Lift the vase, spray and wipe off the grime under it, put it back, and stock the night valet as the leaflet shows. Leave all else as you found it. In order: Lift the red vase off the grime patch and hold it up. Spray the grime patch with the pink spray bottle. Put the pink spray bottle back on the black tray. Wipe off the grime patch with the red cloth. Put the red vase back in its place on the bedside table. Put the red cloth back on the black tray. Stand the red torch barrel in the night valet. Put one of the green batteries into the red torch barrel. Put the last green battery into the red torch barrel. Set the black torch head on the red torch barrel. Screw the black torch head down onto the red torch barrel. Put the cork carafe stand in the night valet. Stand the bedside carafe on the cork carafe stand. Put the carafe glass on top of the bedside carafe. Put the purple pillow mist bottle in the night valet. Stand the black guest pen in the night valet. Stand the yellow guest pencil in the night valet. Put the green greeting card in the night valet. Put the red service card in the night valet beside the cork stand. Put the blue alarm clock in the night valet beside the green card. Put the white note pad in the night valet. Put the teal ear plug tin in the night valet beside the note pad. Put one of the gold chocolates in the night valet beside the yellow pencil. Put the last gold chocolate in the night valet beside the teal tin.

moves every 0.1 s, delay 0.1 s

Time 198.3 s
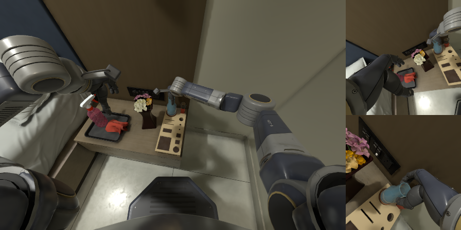C554 R492645385500600500483500599041t515518625i524574625m507574625r490543556l478542551e561580315 L440580326500600500509500400083t515502624i524404625m507404626r490459566l479460559e373556276 E500554

Rt500497500i500503500r500498507l501498506
R501499499r500500504l500499504
R501495499t500501500m499500500r500500503l500500503
R502478498r500500502l500500502e505488503
R504461496r500500502e510479504
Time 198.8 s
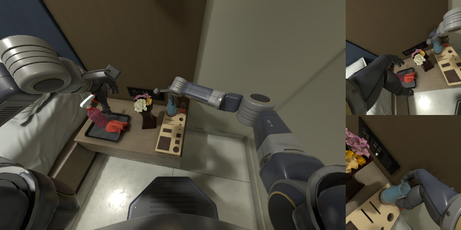C554 R492645385500600500483499599051t515513625i524579625m507579625r490541563l478540557e562580315 L440580326500600500509500400083t515502624i524404625m507404626r490459566l479460559e373556276 E500554

R511458488r500500502
R519464478499501500500r500500502l501500501
R526470473
R528472471500501500500r500499501e535489488
R529473469500501500500l500499501e535487486
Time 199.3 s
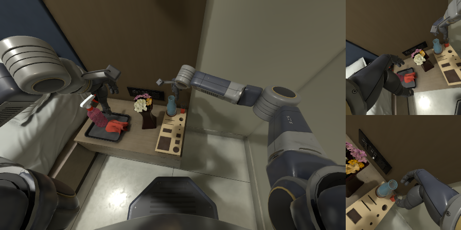C554 R500625377500600500484500599050t515514625i524579625m506580625r490541565l479540559e574571313 L440580326500600500509500400083t515502624i524404625m507404626r490459566l479460559e373556276 E500554

R529474469499501500500e533488484 L501499499
R529474469499502500500e529490483
R528474469e529489481
R528474469499501500500e529487479
R529474469499501500500
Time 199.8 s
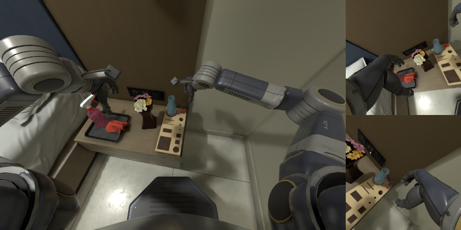C554 R515610361500600501487499599050t515514625i524579625m506580625r490540566l478539560e593565304 L440580326500600500509500400083t515502624i524404625m507404626r490459566l479460559e373556276 E500554

R529473469499501500500
R528473470499501500500
R528474470499501500500
R528474469499502500500e522487470
R528473469
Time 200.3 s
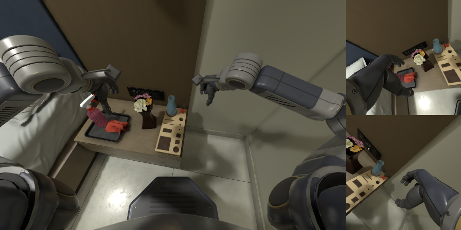C554 R531596344500600500489500599050t515514625i524579625m506580625r490540566l478539560e607559289 L440580326500600500509500400083t515502624i524404625m507404626r490459566l479460559e373556276 E500554

R528473469
R528474470499501500500
R526475472
R516484482500501500500
hold
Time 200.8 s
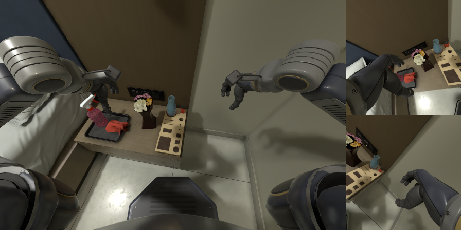C554 R546582328500600500491500600050t515514625i524579625m506580625r490540566l478539560e617555270 L440580326500600500509500400083t515502624i524404625m507404626r490459566l479460559e372557276 E500554

hold
hold
hold
hold
hold
R499499500
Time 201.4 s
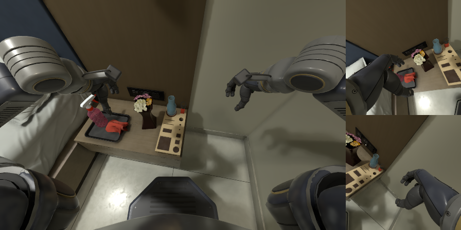C554 R547580326500600500492500600050t515514625i524579625m506580625r490540566l478539560e618555269 L440580326500600500509500400083t515502624i524404625m507404626r490459566l479460559e372557276 E500554

hold
R500499499
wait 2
B500502502
B501506509
B502513518
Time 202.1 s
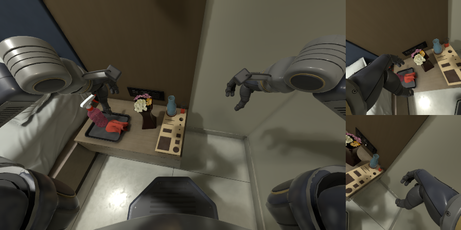C554 R547580326500600500492500600050t515514625i524579625m506580625r490540566l478539560e617555269 L440580326500600500509500400083t515502624i524404625m507404626r490459566l479460559e372556276 E500554

B503520528
B504527536
B505533545
B506538552
B506542559
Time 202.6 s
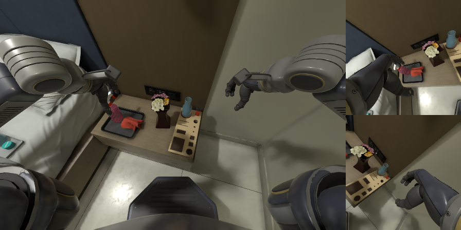C554 R547580326500600500492500600050t515514625i524579625m506580625r490540566l478539560e617555269 L440580326500600500509500400083t515502624i524404625m507404626r490459566l479460559e372557276 E500554

B506547565
B506551570
B506554574
B506555577
B506556579
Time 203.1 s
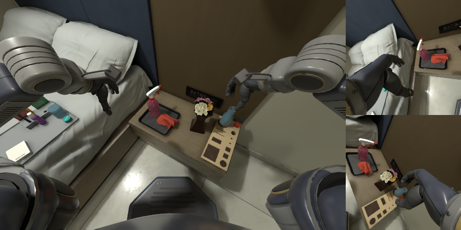C554 R547580326500600500492500600050t515514625i524579625m506580625r490540566l478539560e617555269 L440580326500600500509500400083t515502624i524404625m507404626r490459566l479460559e372556276 E500554

B506557579
B506557578
B506555576
B506553573
B506550569
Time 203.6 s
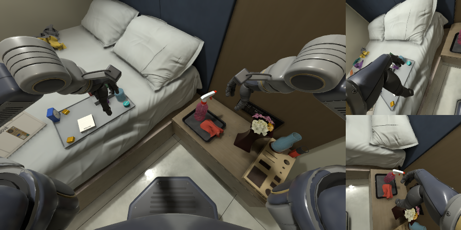C554 R547580326500600500492500600050t515514625i524579625m506580625r490540566l478539560e618555268 L440580326500600500509500400083t515502624i524404625m507404626r490459566l479460559e373556276 E500554

B505546564
B505541558
B505537551
B505531543
B504525535
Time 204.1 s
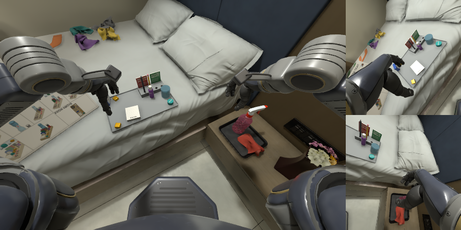C554 R547580326500600500492500600050t515514625i524579625m506580625r490540566l478539560e618555269 L440580326500600500509500400083t515502624i524404625m507404626r490459566l479460559e373557276 E500554

B503519526
B502512517
B501505508
hold
hold
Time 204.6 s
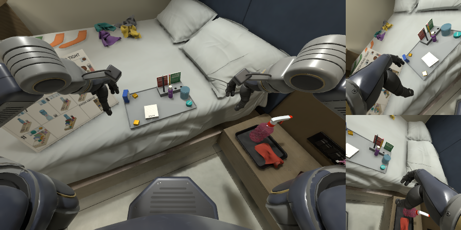C554 R548580326500600500492500600050t515514625i524579625m506580625r490540566l478539560e618555269 L441581326500600500509500400083t515502624i524404625m507404626r490459566l479460559e373557276 E500554

hold
hold
Rt500503500i500497500m500497500 L514508512500501500500t500497500i500503500m500502500
Rt500504500i499498500m500498500 L530515525500503500500t500494500i500506500m500505500
Rt501514498i499493499m500493498r500501498l500501498 L536518530500503500500i500506500
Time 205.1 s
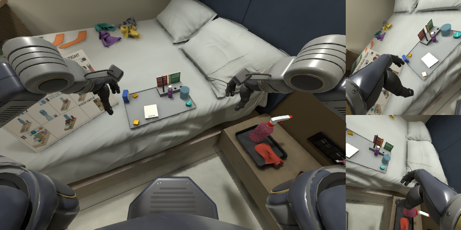C554 R547580326500600500492500600049t515514625i524579625m506579625r490540566l478539560e618555269 L443582328500600500508500400082t515501624i524405625m507404626r490459566l479460559e374556279 E500554

Rt500503500i500498500m500498500r500501500l501500500 L535517529501503500500t500496500i500504500m500505500
Rt501513498i500493499m500493499r500500498l501500498 L535517528501503500500t500497500m500501499e525500532
Rt499495501i500501501m500501501r500500501l500500501 L535517529501503500500t500491500i500505500m500504499r500500498l500500499
L535518529501503499500t500499500i500501500m500502500r500501500l500501501
Rl500500501 L535518529500503499500
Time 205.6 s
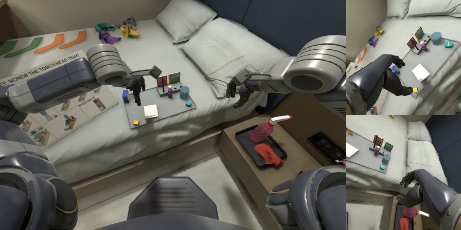C554 R547580326500600500492500600031t516526624i523572625m506572625r490540565l479539558e618555269 L462592345499600500502500400068t515494624i524411625m507410625r490459566l479460559e388557299 E500554

Ri500501500r500500501 L534517529500503500500r500500501
L534517529501503500500t500502500e531506521
L534518529501504499500e530505518
L534517529501504499500e533506517
L535517529501503499500e536508516
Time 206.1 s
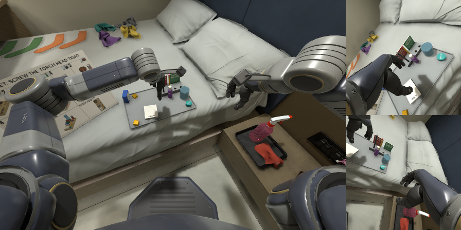C554 R547581326500600500492500600041t514519625i523575626m506575625r490540566l479539559e617555269 L481602361500600499495499400068t515495624i524412625m507412625r490460566l479461560e405561311 E500554

L535518530501503500500e537507514
L534518530501503500500e536507511
L534517529501503499500e538508509
L534517529501503499500e541509507
L532516527501503499500e541507505
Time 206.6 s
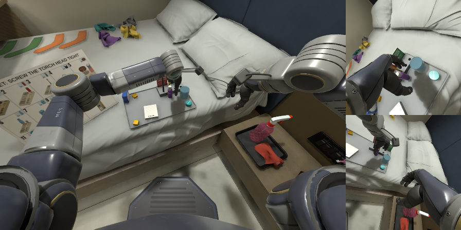C554 R547580326500600500492500600041t514519625i523575626m506575625r490540566l479539559e617555269 L501612378499600499489499401068t515495624i524412625m507412625r490460566l479461560e426564319 E500554

L520510518
L508504508
hold
hold
L499499499500500500500
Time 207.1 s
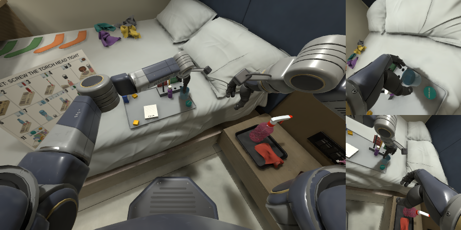C554 R547580326500600500492500600041t514519625i523575626m506575625r490540566l479539559e617555269 L511617386500600500487500401068t515495624i524412625m507412625r490460566l479461560e438566320 E500554

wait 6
L498499500
hold
hold
hold
L500508499
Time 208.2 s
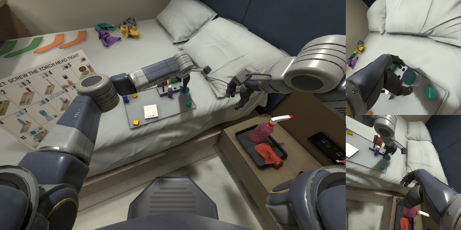C554 R547580326500600500492500600041t514519625i523575626m506575625r490540566l479539559e617555269 L510617386500600500486500401068t515495624i524412625m507412625r490460566l479461560e438566320 E500554

L500517499
L499519499
L499516499
L499510499
L500505499
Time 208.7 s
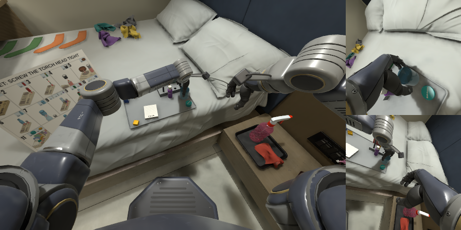C554 R547580326500600500492500600041t514519625i523575626m506575625r490540566l479539559e617555269 L510625386500600500487500401068t515495624i524412625m507412625r490460566l479461560e439570319 E500554

hold
hold
Lt500496500i500505500m500504500
Lt500495500i500506500m500505500
Lt500495500m500505500
Lt500495500i500505500m500505500
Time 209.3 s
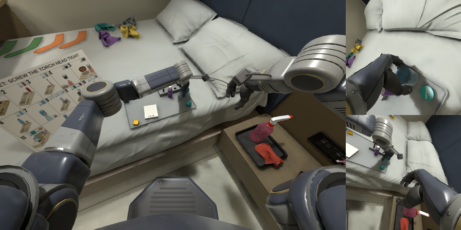C554 R547580326500600500492500600041t514519625i523575626m506575625r490540566l479539559e617555269 L510626386500600500486500401062t515492624i524415625m506415625r490460566l479461560e439571319 E500554

Lt500496500i500505500m500505500
Lt500496500i500505500m500505500
Lt500496500i500505500m500505500
Lt500501500i500499500m500505500
Lt500499500i500501500m500501500
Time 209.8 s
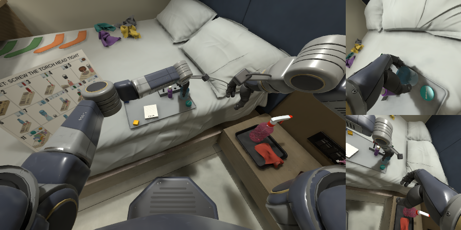C554 R547580326500600500492500600041t514519625i523575626m506575625r490540566l479539559e617555269 L510626386500600500487500401051t515487624i524421625m506422626r490460566l479461560e439571319 E500554

Lt500491499i500504500m500503499r500500498l500499498
Lt501482498i499508499m500506498r500500497l501500497
Lt501478497i499510499m500509498l501499497
Lt501480497r500500497l501499497
Lt501479496i499512498m500511497r500500497
Ll500500498
Lr500500497l500500498
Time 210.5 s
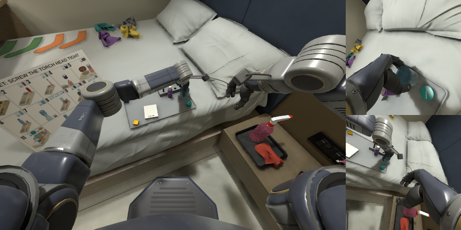C554 R547580326500600500492500600041t514519625i523575626m506575625r490540566l479539559e617555269 L510626386500600500486500401048t515485624i524422625m507423625r490460562l479460556e439571319 E500554

Ll500500498
L499497499
L499488499r500499497l500499498
L498477499e497487502
L493466493e489483502
L485460487t502479497m499510498r500499499l500499499e480482501
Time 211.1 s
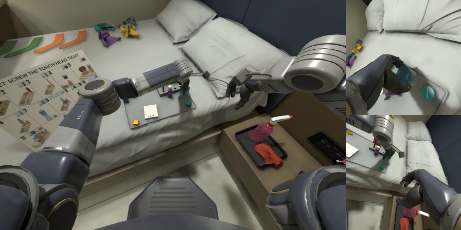C554 R547580326500600500492500600041t514519625i523575626m506575625r490540566l479539559e617555268 L510622386500600500486500401048t515485624i524422625m507423625r490459558l478459552e438568319 E500554

L474466478e466488497
L465477471500501500500e456491493
L462482467t502478496r499499499l500500499
R497500502500501500500 L462482467
R485504515501507502500 L462482467
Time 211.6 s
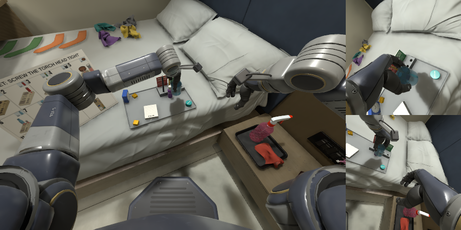C554 R547580326500600500492500600041t514519625i523575626m506575625r490540566l479539559e617555269 L496606374500600501486501401048t515485625i524422625m506423625r490458557l478458551e418561317 E500554

R471508529502513504500 L462483467e459494481
R464511536502515504500 L461483467
R463511536502515504500 L461483467
R463510535502516504500 L462482467
R464510536502516505500e460496543 L463482467499501500500e464495470
